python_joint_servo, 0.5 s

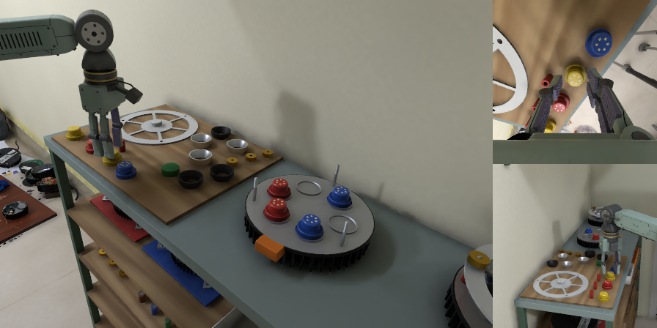R joints -94 100 77 122 75 96 33, 562 203 55, 0 0 -100, -90 -44 0, 43. Torso joints 618. Base. Camera 208 -468 433, 68 53 -50, 64 -76 7
arm.servo_j([-1.635, 1.737, 1.337, 2.135, 1.303, 1.678, 0.580])
arm.gripper.move(0.043)
torso.move(0.618)
base.move(0.000, 0.000, 0.000)

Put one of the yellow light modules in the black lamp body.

arm.servo_j([-1.638, 1.721, 1.366, 2.148, 1.332, 1.660, 0.577])
